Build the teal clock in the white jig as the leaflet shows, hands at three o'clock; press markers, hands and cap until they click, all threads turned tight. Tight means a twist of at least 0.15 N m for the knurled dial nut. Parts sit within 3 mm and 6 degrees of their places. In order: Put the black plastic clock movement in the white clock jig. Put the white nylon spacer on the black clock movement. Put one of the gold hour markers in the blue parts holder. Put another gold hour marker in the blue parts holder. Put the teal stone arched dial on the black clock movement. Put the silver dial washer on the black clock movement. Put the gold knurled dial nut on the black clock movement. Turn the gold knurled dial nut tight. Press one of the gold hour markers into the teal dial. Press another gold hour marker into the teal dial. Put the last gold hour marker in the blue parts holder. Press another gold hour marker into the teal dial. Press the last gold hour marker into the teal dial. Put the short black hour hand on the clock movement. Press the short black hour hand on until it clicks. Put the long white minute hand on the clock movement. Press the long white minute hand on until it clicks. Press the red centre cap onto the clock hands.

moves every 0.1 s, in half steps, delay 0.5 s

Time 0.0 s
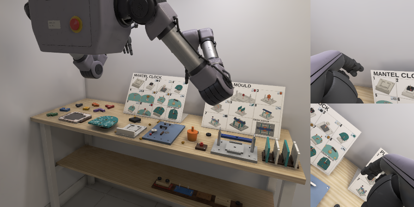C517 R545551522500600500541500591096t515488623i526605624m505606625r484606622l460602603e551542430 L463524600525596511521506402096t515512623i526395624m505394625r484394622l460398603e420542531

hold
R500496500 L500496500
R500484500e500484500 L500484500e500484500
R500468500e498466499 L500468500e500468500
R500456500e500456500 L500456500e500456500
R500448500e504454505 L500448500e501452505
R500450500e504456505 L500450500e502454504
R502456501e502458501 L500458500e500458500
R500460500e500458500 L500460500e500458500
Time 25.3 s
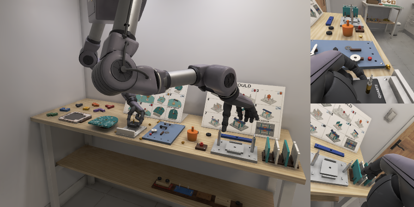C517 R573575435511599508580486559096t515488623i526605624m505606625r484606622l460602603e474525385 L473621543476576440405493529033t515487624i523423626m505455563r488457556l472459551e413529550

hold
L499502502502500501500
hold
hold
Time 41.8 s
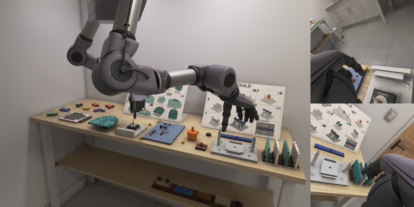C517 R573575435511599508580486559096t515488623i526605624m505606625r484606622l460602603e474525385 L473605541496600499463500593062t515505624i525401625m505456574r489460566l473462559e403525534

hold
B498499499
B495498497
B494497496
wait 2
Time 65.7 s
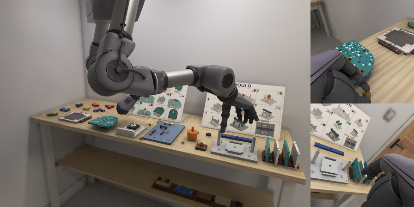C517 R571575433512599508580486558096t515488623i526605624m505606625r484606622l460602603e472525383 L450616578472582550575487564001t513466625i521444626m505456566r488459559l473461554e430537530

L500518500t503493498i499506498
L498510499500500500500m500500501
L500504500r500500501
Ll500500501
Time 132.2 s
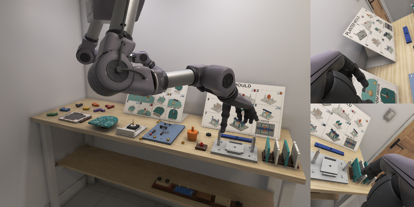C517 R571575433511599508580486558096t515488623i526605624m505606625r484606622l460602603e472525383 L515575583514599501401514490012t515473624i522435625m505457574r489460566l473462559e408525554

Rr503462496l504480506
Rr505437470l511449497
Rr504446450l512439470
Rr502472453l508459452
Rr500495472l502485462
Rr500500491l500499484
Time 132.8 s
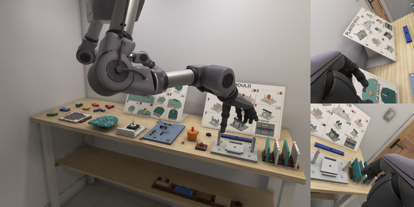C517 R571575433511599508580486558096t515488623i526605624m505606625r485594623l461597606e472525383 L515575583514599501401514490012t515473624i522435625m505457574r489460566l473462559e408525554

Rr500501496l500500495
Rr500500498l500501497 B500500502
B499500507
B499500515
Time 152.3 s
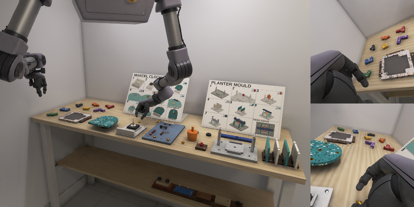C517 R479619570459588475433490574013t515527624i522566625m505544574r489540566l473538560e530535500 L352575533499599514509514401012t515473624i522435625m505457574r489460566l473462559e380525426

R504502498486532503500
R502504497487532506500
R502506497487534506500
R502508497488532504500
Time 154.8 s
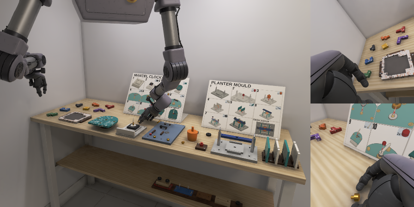C517 R480627573437577488496512599013t515527624i522565625m505543574r489540566l473538560e523536493 L352575533499599514509514401012t515473624i522435625m505457574r489460566l473462559e380525426

Rt499505500i500495500
Rt499506500i499495500
Rt499507499i500495500
Rt499505498i500498499
Rt500509497i500494497m500500498r500500498l500500498
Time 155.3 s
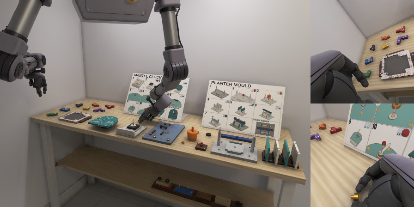C517 R481627573437577488496512599007t516531625i522561626m505543574r489540566l473538560e523536492 L352575533499599514509514401012t515473624i522435625m505457574r489460566l473462559e380525426

Rt500512496i500492496m500500497r500500497
Rm500500497l500500497
Rm500500497r500500497
Rm500500497r500500497l500500498
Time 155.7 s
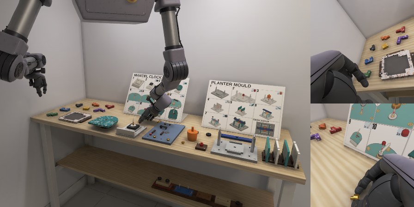C517 R481627573437577487496513599003t516532626i521557626m505543574r489540566l473538560e523536492 L352575533499599514509514401012t515473624i522435625m505457574r489460566l473462559e380525426

Rm500500497l500500498
Rm500500497r500500497l500500498
R499492502
R500480500t499511497m500500497r500501497l500501498
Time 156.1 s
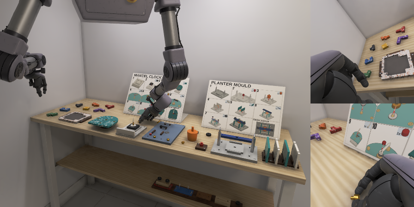C517 R481627572437577487496513599002t516533625i521556625m505544571r489540563l473538557e523536492 L352575533499599514509514401012t515473624i522435625m505457574r489460566l473462559e380525426

R508470491498498496500t501509498i499493498m500500497r500501497l500501498
R521464480495498490500t502505499i500496499m500501498r500501498
R539468465491498480500m500501500r500501500
R554476453487498471500i500494498m500500501r500500502
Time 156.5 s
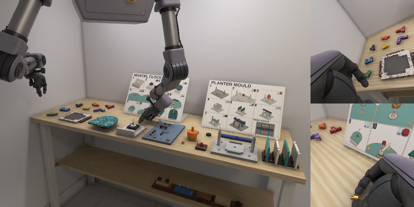C517 R481627573437577487496513599001t515534625i521556625m505544567r489540560l473538555e524536492 L352575533499599514509514401012t515473624i522435625m505457574r489460566l473462559e380525426

R563480449486500466500t502506498
R566480449484500465500t502507498i499492497r500500501
R566482449487498464500t502509498m500500499r500500499l500501500
R567482451489498463500i499491497r500501498l500501499
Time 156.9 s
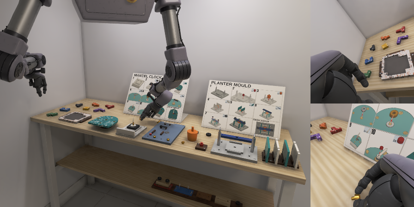C517 R485620568444581484495517598002t514534625i521557626m505544565r488542557l473539553e526534484 L352575533499599514509514401012t515473624i522435625m505457574r489460566l473462559e380525426

R566482453489500463500t502509497m500501498r500501498
R566482456489500463500m500501498r500501498l500501499
R566488456492498463500l500501499
R563496456493496461500
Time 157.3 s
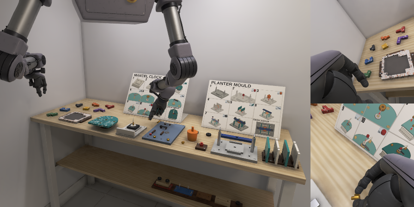C517 R500616557466590474501528596001t515534625i521557625m505544566r488542559l473539553e530530474 L352575533499599514509514401012t515473624i522435625m505457574r489460566l473462559e380525426

R559502461496496460500
R556506466500496461500
R554506465502496462500
R547506468504494463500
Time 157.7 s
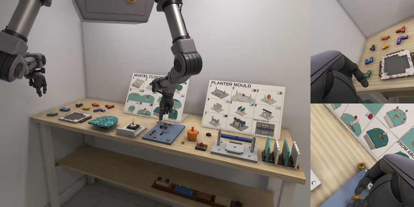C517 R516612547491594468509533594002t515534624i521557626m505545563r488543556l472540552e533525467 L352575533499599514509514401012t515473624i522435625m505457574r489460566l473462559e380525426

R543506472505492461500
R536506475508490463500
R528506477511488467500t503509498
R522506478512486468500
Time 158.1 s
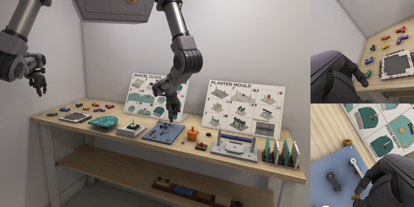C517 R529613539519593468516530594002t515534624i521557626m505545563r488543556l472541551e531523461 L352575533499599514509514401012t515473624i522435625m505457574r489460566l473462559e380525426

R512506479514482469500t503506499i499493498
R504506481516480470500i499494498m500499502r500499502l500499501
R494506483517478475500i499493497
R485506482518474478500i499494497l500499502
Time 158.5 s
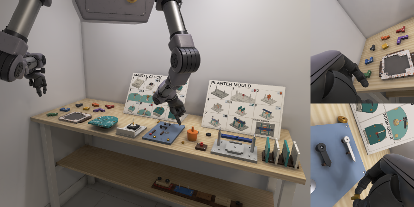C517 R538613534545586475516520597002t515534624i521557626m505545563r488543556l472541551e528521457 L352575533499599514509514401012t515473624i522435625m505457574r489460566l473462559e380525426

R477506477519472481500m500500501r500500501
R468506476518470485500t501508498i499493498
R462506475517468491500t501509497i499492497l500500499
R455506470516466493500t501510497i499491497m500501499r500500499
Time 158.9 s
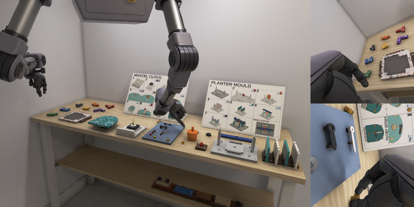C517 R540614531565576492505506600002t516534625i521557626m505544565r488542557l472540552e526520454 L352575533499599514509514401012t515473624i522435625m505457574r489460566l473462559e380525426

R449506465514464497500m500501498r500501498
R443506459512464500500l500501499
R442504453510462503500l500501499
R439504450508462507500
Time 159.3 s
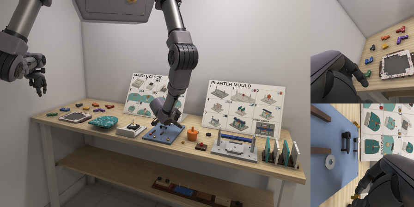C517 R533615526573567517483493598002t516534625i521557625m505544565r488542558l472539553e525518452 L352575533499599514509514401012t515473624i522435625m505457574r489460566l473462559e380525426

R444506450505466508500
R452510455503472507500
R467516469503480507500
R481520481501488505500
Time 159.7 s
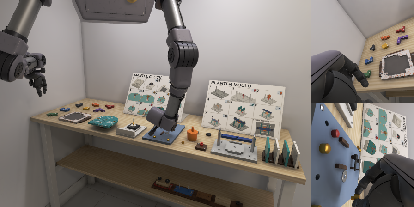C517 R521616518565563541458485589002t516534625i521556625m505545564r488543556l472540551e525516449 L352575533499599513509514401012t515473624i522435625m505457574r489460566l473462559e380525426

R493514496
R500506500500498500500t502508498i499492497m500500499
Rt502505498i500495498m500499501r500499501l500499501
Rt501505499m500499502r500499502l500499502
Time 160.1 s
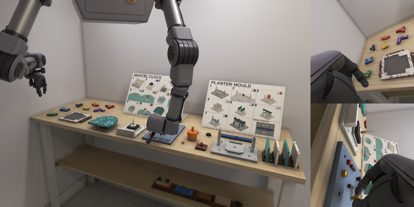C517 R510619509552565556441480578002t516534625i521556625m505545564r488543556l472540551e524516448 L352575533499599513509514401012t515473624i522435625m505457574r489460566l473462559e380525426

Rm500499503r500499503
R500504500i500496499m500500503l500499502
R502510501
R501510503
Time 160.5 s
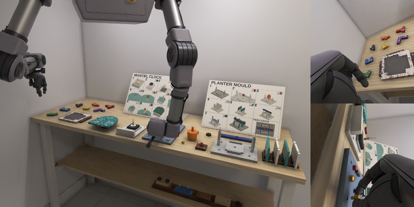C517 R509621508550565557439480577002t516534625i521556625m505545563r488543557l472540551e524517450 L352575533499599514509514401012t515473624i522435625m505457574r489460566l473462559e380525426

R501506503
R500506500
R500506500
R500504500i499494498m500500501r500499501l500500501
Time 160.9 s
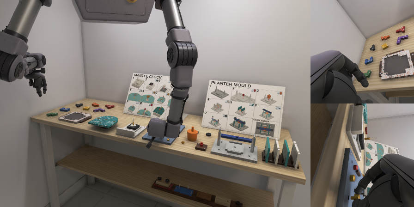C517 R509622508550565557439480577002t516534625i521557625m505544567r488542559l473539554e524518451 L352575533499599514509514401012t515473624i522435625m505457574r489460566l473462559e380525426

Rt502506498
Rt503507498i499493497m500500499r500500499l500500499
Rt503508498i499492497m500500498
Rt503509498i499491497m500500497r500501498l500501498
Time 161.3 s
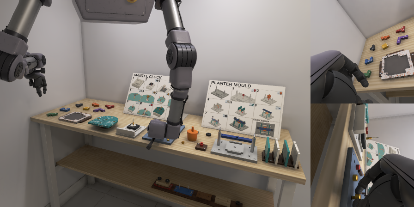C517 R509623508550565557439479577002t515534625i521557626m505544567r488542559l473539554e524519452 L352575533499599514509514401012t515473624i522435625m505457574r489460566l473462559e380525426

R500496500m500500497r500501498l500501498
R500492500r500501498
R500494500t502508498i499492497
Rt501505498i499495498
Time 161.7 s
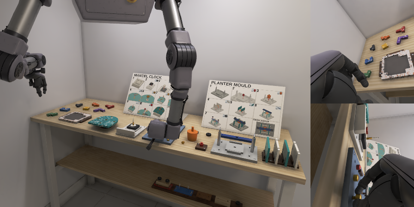C517 R509623508550565557439479577001t516534625i521556625m505544567r488541559l473539554e523519452 L352575533499599514509514401012t515473624i522435625m505457574r489460566l473462559e380525426

Rm500500502r500499502l500500501
Rm500500503l500499502
Rt501505499r500499503
R500504500
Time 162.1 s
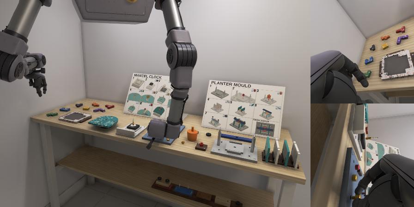C517 R509622508550565557439480577001t516534625i521556625m505544564r488543557l472540552e524518451 L352575533499599514509514401012t515473624i522435625m505457574r489460566l473462559e380525426

R500508500498500499500
R500508500
R500506500498500499500
Ri500496499m500499501l500500501
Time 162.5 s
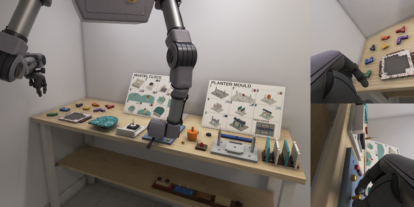C517 R509622508550565557439480577002t516534624i521556625m505544566r488542559l473539553e524518451 L352575533499599514509514401012t515473624i522435625m505457574r489460566l473462559e380525426

R502504501t502506498i499495498
Rt503507498
Rt503508498i499493497m500501499r500500499l500500499
Rt503509498i499492497m500501498r500501498l500501498
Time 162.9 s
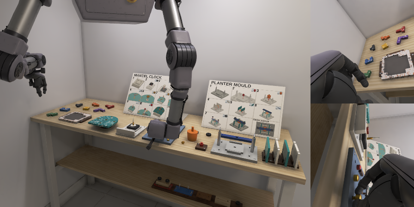C517 R509623508551565556439481577002t515534625i521556625m505544567r488541560l473539554e523519452 L352575533499599514509514401012t515473624i522435625m505457574r489460566l473462559e380525426

R502496501m500500497r500501497
R502492501m500500497l500501498
R500494500t502508498i499493498m500501498
Rt502505499i500495499m500501500
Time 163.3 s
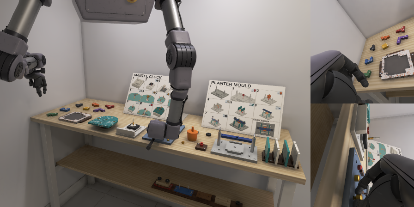C517 R509623508551565556439481577001t515534624i521556625m505544567r488541560l473539554e523519452 L352575533499599514509514401012t515473624i522435625m505457574r489460566l473462559e380525426

Rt501504499m500500502r500499501l500499501
Rm500499503r500499502l500499502
Rr500499503
R500502500505500499500
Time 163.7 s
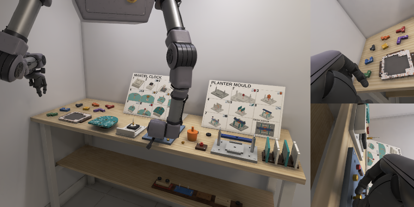C517 R509622508551565556439481577001t516535625i521556625m505544564r488542557l472540552e524518451 L352575533499599514509514401012t515473624i522435625m505457574r489460566l473462559e380525426

R500502500510500495500
R500502500514500492500
R498504499517500491500
R500504500513500494500
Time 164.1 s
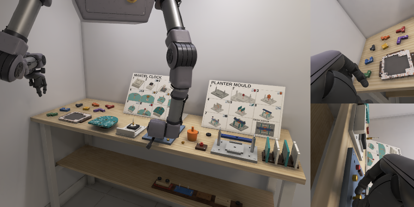C517 R509622508551565556439481577001t516534625i521556626m505544566r488541559l473539553e524518451 L352575533499599514509514401012t515473624i522435625m505457574r489460566l473462559e380525426

R499504502508500495500
R500506500
R500508500
hold
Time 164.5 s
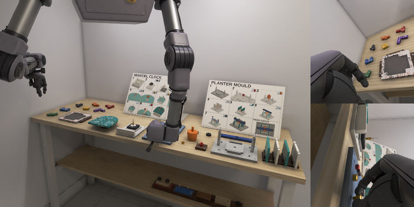C517 R509623508554557562438476575001t516534625i521556626m505544567r488541560l473539554e521522456 L352575533499599514509514401012t515473624i522435625m505457574r489460566l473462559e380525426

Rt500505499m500500501l500500501
Rt500504499i500499499
Rt500505499i500498499m500500499r500500499
Rt500503499m500500499l500500499
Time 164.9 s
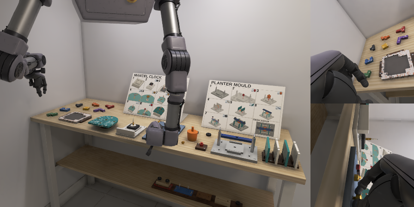C517 R509624508555553564438475574000t515536624i521554625m505544567r488541560l473539554e519525459 L352575533499599514509514401012t515473624i522435625m505457574r489460566l473462559e380525426

Rt500503499
Rt501504499i500496499m500500499r500501499
R501492498i500495498m500501498r500501498l500501498
R500482500r500501498
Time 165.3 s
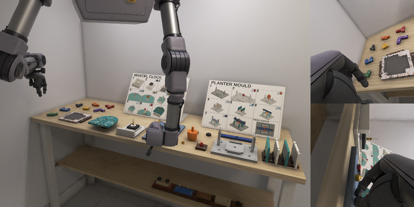C517 R509624509555554564438475574000t515540623i521552624m505544567r488541560l473539554e519525459 L352575533499599514509514401012t515473624i522435625m505457574r489460566l473462559e380525426

R500470500t501505498m500501498r500501498
R500464500t500501500i500500501m500500499r500500499
R500464500t500500501i500502502m500499510r500498509l501498508
R500470500t500501501i500499501
R500482500t500503501i500497501
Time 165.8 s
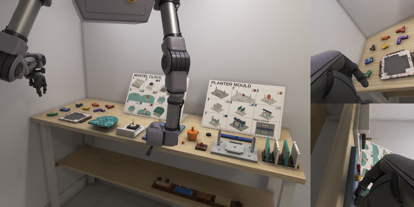C517 R509623508555554564438475574000t515541623i521551624m505544565r488542558l472539552e520523457 L352575533499599514509514401012t515473624i522435625m505457574r489460566l473462559e380525426

R498494499t501504499i500495499m500500502r500500502l500500501
Rt501509497i499491497m500500497r500500497l500500498
Rt501505498i500494498r500500497
Rm500500497r500500497l500500497
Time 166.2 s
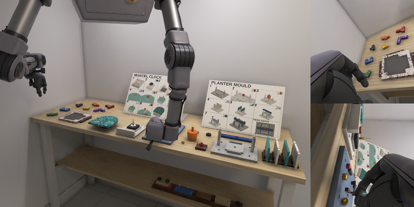C517 R509616508555554564438475574000t515540624i521553625m505544569r489541561l473538556e522517449 L352575533499599514509514401012t515473624i522435625m505457574r489460566l473462559e380525426

Rm500500497r500500497
Rm500500497r500501498l500501498
Ri500496499
Rt501504499
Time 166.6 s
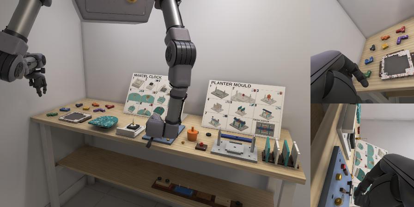C517 R509614508555554564438475574000t515542624i521551626m505544572r489540564l473538558e522516449 L352575533499599514509514401012t515473624i522435625m505457574r489460566l473462559e380525426

hold
hold
hold
Rm500500501
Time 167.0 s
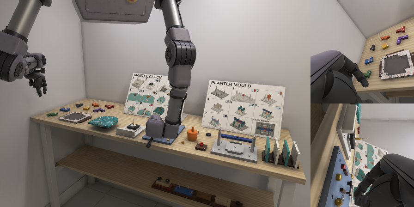C517 R509614508555554564438475574000t514541624i521551626m505544569r489541561l473538556e522516449 L352575533499599514509514401012t515473624i522435625m505457574r489460566l473462559e380525426

Rr500499501
Rl500500501
Ri500497499m500500501 B500502496
B501507487
Rt501504499 B503513476
Rr500500501 B504519464
Ri500498499m500500501 B505525454
Rt501503498 B506530445
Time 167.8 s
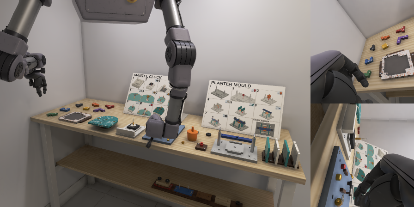C517 R509614508555554564438475574000t514541625i521550626m505544569r489540562l473539556e522516449 L352575533499599514509514401012t515473624i522435625m505457574r489460566l473462559e379525426

Rt500503499i500499500m500500501r500500501l500499501 B507534437
Rt500502499i500502500m500500502r500500502l500499502 B508537430
Rt501504499i500501500m500500502 B509539426
Rt501505499i500499500 B510540423
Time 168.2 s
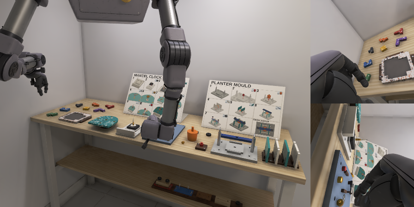C517 R505614502561554558446475580000t514541625i521550626m505544570r489540562l473539556e511516441 L351575543500599514499514401012t515473624i522435625m505457574r489460566l473462559e367525433

Rt501504499i500501500 B510542421
B510542422
Rt501506498i500497498m500500499r500500499l500500499 B510540424
Rm500500498r500500498l500501498 B509538427
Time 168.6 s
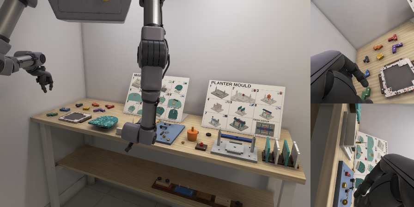C517 R494614492570554547460475588000t514539625i521549625m505544571r489540564l473538557e487516430 L350575559502599513481513403012t515473624i522435625m505457574r489460566l473462559e345525451

Ri500496499m500500497r500500497 B508535434
Rm500500497l500501498 B507531441
Rt501504499r500501498 B506526450
B504520461
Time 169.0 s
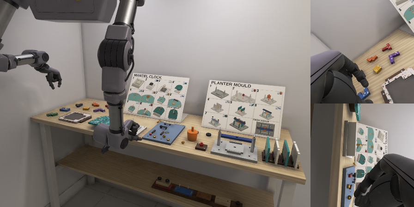C517 R479614482579554529482475595000t514541624i521551626m505544572r489540564l473538558e458516423 L354575580505599512459513410012t515473624i522435625m505457574r489460566l473462559e324525477

B503515472
B501509483
hold
hold
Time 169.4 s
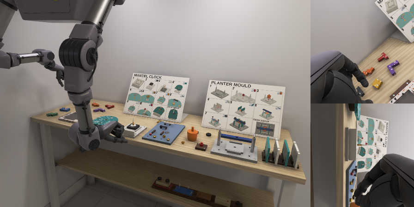C517 R464614477583554513501475597000t514542624i521551626m505544569r489540562l473539556e434516423 L361575597508599511443513419012t515473624i522435625m505457574r489460566l473462559e312525500

hold
hold
hold
R516500500498506496500t501504498 L512510491498504496500t500501500i500499500
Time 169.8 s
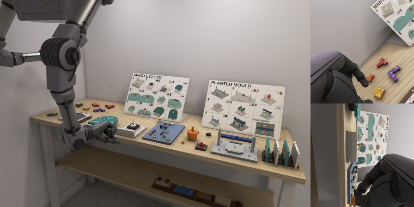C517 R459614475584554507508475597000t514542624i521551626m505544569r488541561l473539555e427516423 L365575603509599510437513424012t515473624i522435625m505457574r489460566l473462559e309525508

R534500502494514494500t501500499i500500499r500500501 L527522482494508494500t500504500i501495500
R554498500492520490500t501489500i501510501m500500503r500499503l500499502 L543534472492512490500t500506500i501494500
R565498497490526489500t501480501i502522502m500500505r500499505l500499504 L552542464489516487500
R570498496487532490500t500480500i502520500m500500505 L562550455486518485500
